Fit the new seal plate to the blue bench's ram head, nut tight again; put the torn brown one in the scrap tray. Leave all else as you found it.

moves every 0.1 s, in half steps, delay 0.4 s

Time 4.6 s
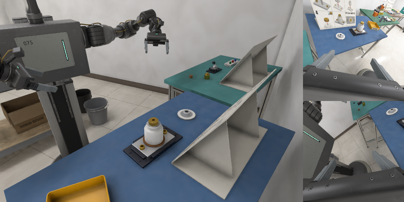C530 R396567416546556569569526433110e312557349 L505567509501555417401490492110e455550604

hold
B503500505
B512500517
B523501533
L505502496 B533501548
L506504498 B541502558
R504500499 B546503566
B547503569
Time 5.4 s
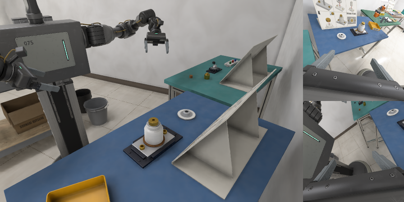C530 R402566414543556571573525436110e322557343 L506566513505555417401490487110e452550604

L500500503 B546503564
R500500503 B541502558
B533502547
B524501533
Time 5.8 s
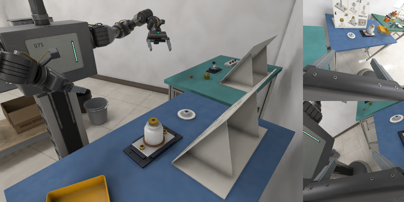C530 R430567409528556578583526451110e364557325 L512567526521555419406490469110e441550606

R494498502 L496498501 B513501517
R494498499
hold
R494498499 L497498500
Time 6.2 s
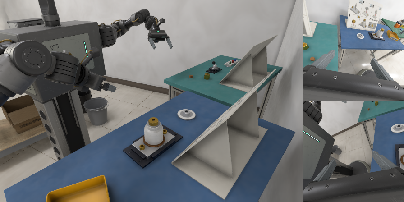C530 R451567410516556581590526464110e399557316 L516567538533555423411490455110e433550606

hold
hold
hold
hold
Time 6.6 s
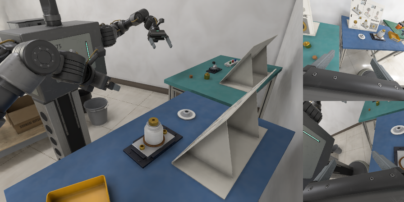C530 R451567410516556581590526465110e400557315 L515567538533555423412490454110e433550606

hold
hold
hold
B500500500
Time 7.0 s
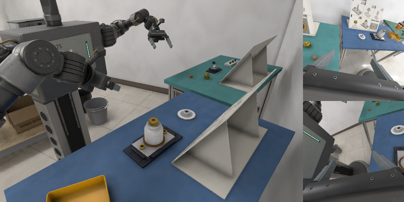C530 R452567410515556581590526465110e400557315 L515567538533555424412490454110e433550606

L502500496
L505502486501502504500
L512506473501502507500e536500500
L521510458503502510500e558500500
L525514445505504514500e576496497
L526514432507504515500e591496493
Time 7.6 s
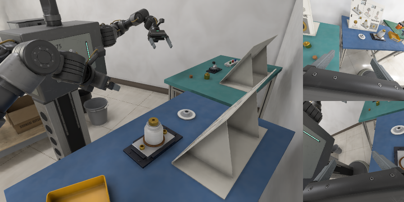C530 R452567410515556581590526465110e400557315 L516567537533555423412490454110e434549606

L527514421508504517500e603492486
L527514411511504517500e614484477
L525516405515504516500e624478467
L521514400517502515500e627474458
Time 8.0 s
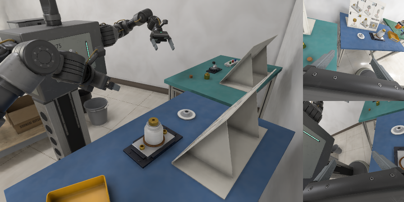C530 R452567410515556581590526465110e400557315 L519569529527560424412484456110e448549605

L516510397519502511500e627470445
L510508396519502508500
L507506398519500505500
L504506404520498502500
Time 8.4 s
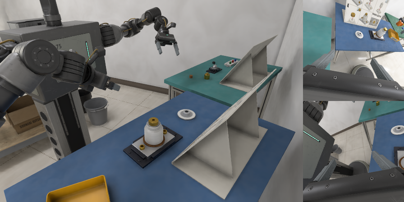C530 R452567410515556581590526465110e400557315 L524572511517568429413478457110e472545598

L500504412519498498500e595456416
L497500418516498495500e581452415
L494496426515498493500e569450419
L493498435512498493500
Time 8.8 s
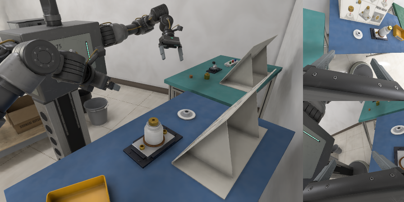C530 R452567410515556581590526465110e400557315 L526574490513578439414479454110e495538583

L494498446509498493500
L493498458508500494500
L494498469506500495500
L497498480
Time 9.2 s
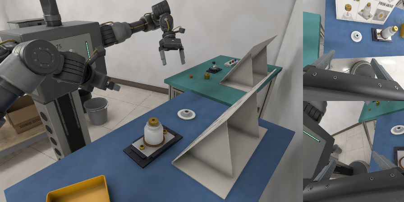C530 R452567410515556581590526465110e400557315 L525574474517584448414487451110e510529567

hold
L499500498
hold
hold
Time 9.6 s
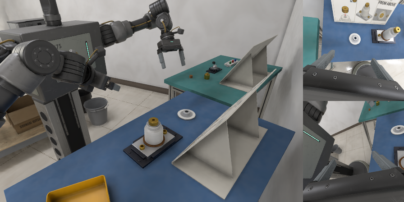C530 R452567410515556581590526465110e400557315 L524574466520586453414493450110e515525558

L500498500502500499500
L498500494
L492502476504500502500e511476471
L486504455508500504500e519456442
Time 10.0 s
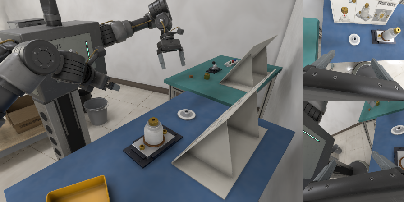C530 R452567410515556581590526465110e400557315 L524574466520586453414493450110e515525557

L478504429512500506500e523430409
L471506411515500506500e521418380
L467508402518498507500e519424361
L466508400519498508500e516444351
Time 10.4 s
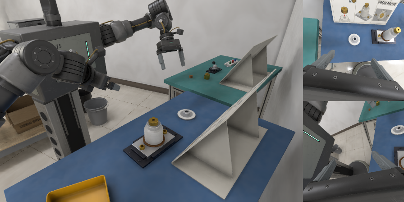C530 R452567410515556581590526465110e400557315 L523574463520587455414493450110e517520551

L464510399517500509500e502448352
L466510400517500509500e488452355
L466508400519500508500e481464358
L464506399517500509500e475480360
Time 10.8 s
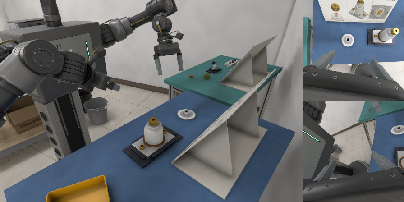C530 R452567410515556581590526465110e400557315 L517576445516592465414495449110e521506525

L466508397517500509500
L466508397517500509500
L464508399518500507500e441484366
L467506402518500507500e429486370
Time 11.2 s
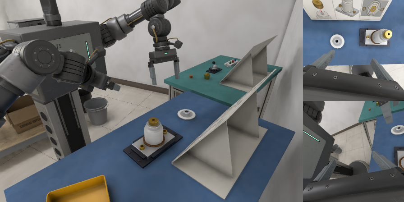C530 R452567410515556581590526465110e400557315 L510577425510597477415497448110e517499496

L468506406515500506500e427498377
L469506415513498507500
L479504438511498504500
L488502459507500502500
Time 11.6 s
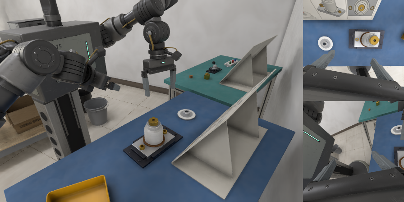C530 R452567410515556581590526465110e400557315 L503579405505599490415499447110e506496469

L494500479
L498500494
hold
hold
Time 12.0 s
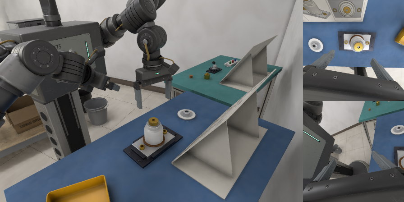C530 R452567409515556581590526465110e400557315 L497580390501600499415500447110e493499451

L500504500500500500460
L501524494501500502460
L500548490501500502460
L500566490500500500460
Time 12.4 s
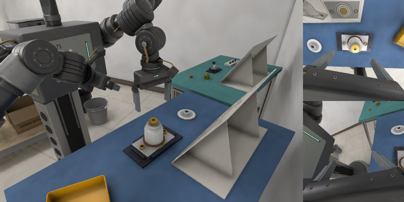C530 R452567410515556581590526465110e400557315 L497580388500600500415500447110e493499450

L501570492499500498467
L501560494
L499544498
L499522498
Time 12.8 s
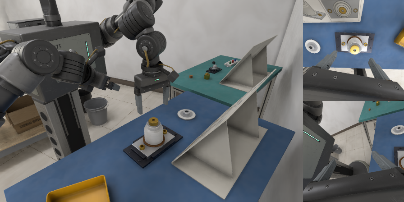C530 R451567410515556581590526465110e400557315 L497586387500600500415500447081e494504448

L500508500
L500500500
hold
hold
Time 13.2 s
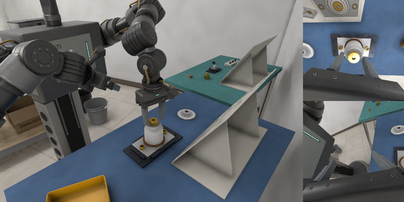C530 R452567410515556581590526465110e400557315 L497597386500600500415500447055e495510446

L500500500500500500460
L500500500500500500460
L500500500500500500460
hold
L500500500500500500460
hold
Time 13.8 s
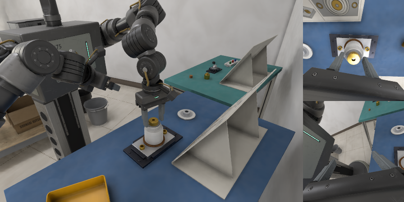C530 R452567410515556581590526465110e400557315 L497598386500600500415500447055e495511446

L501500502500476500500
L501500502500436500500
L500500500500402500500e503506500
L500500500500388500500e500500500
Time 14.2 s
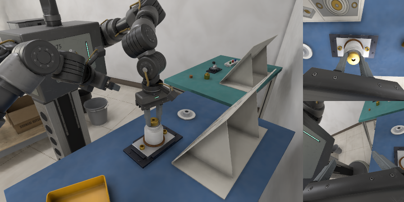C530 R452567410515556581590526465110e400557315 L497598386500600500415500447035e495511446

L500500500500388500500e500500500
L500500500500386500500e501502502
L500500500500386500500e500498503
L500500500500386500500e501500502
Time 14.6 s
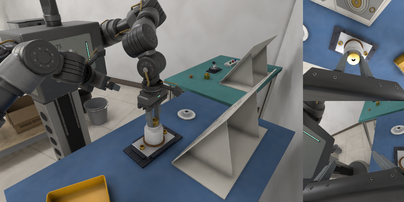C530 R452567410515556581590526465110e400557315 L497598386500600500457500410035e496512446

L500500500500388500500e501500502
L500500500500388500500e501502502
L500500500500386500500e501502502
L500500500500386500500e500496503
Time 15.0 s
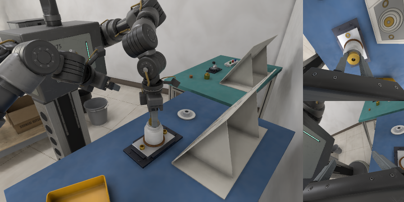C530 R452567410515556581590526465110e400557315 L497598386500600500533500406035e496512446

L500500500500386500500e501500502
L500500500500386500500e500498500
L502500499500386500500e500500500
L502500499500386500500e500502500
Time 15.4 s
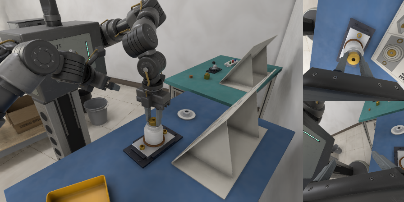C530 R452567410515556581590526465110e400557315 L497598386500600500590500456035e496512446

L502500499500386500500
L502500499500386500500e506512501
L502500499500410500500e503504500
L502500499500450500500
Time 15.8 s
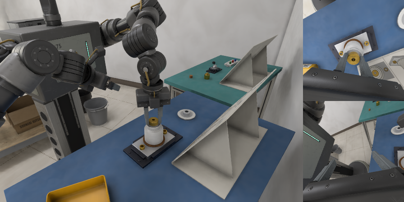C530 R451567410515556581590526465110e400557315 L497598386500600500595500532035e496512446

hold
hold
hold
L502500499499500498511
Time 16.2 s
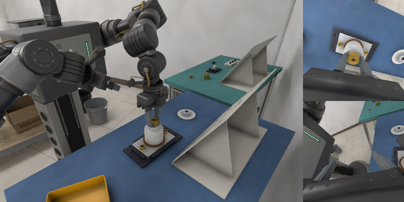C530 R451567410515556581590526465110e400557315 L497598386500600500560500580035e497514446

hold
hold
hold
L498500501500526500500
L498500501500570500500
